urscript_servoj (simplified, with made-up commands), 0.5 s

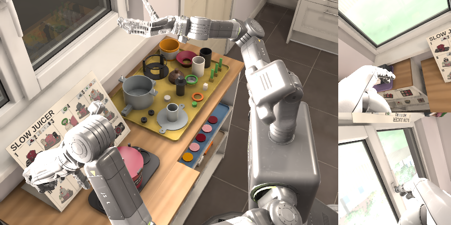R joints 114 81 -72 125 39 -41 -57, 509 -353 1304, 81 -40 43, 54 80 -27, 96, tips 15 -12 123, 21 106 124, 4 106 125, -13 107 122, -28 104 102. L joints 115 33 -49 71 63 -112 27, 560 261 1240, 0 0 -100, -100 0 0, 96, tips 15 12 123, 23 -106 124, 6 -106 125, -10 -40 66, -21 -39 60. Torso joints 219. Base. Camera 261 667 1957, 8 -67 -74, -99 -13 0
right: servoj([1.9905, 1.4222, -1.2586, 2.1878, 0.6830, -0.7213, -1.0013])
right: rq_move(0)
right: set_thumb([0.015, -0.012, 0.123])
right: set_index([0.021, 0.106, 0.124])
right: set_middle([0.004, 0.106, 0.125])
right: set_ring([-0.013, 0.107, 0.122])
right: set_little([-0.028, 0.104, 0.102])
left: servoj([2.0008, 0.5752, -0.8532, 1.2359, 1.1022, -1.9521, 0.4666])
left: rq_move(0)
left: set_thumb([0.015, 0.012, 0.123])
left: set_index([0.023, -0.106, 0.124])
left: set_middle([0.006, -0.106, 0.125])
left: set_ring([-0.010, -0.040, 0.066])
left: set_little([-0.021, -0.039, 0.060])
set_torso([0.219])
set_base([0.000, 0.000, 0.0000])

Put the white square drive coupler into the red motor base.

right: servoj([1.9722, 1.6083, -1.2080, 2.1912, 1.2799, -1.1896, -0.8208])
left: servoj([2.0004, 0.5746, -0.8539, 1.2345, 1.1014, -1.9511, 0.4659])
left: set_middle([0.005, -0.106, 0.125])
left: set_ring([-0.010, -0.040, 0.067])
set_base([0.000, 0.000, 0.0003])
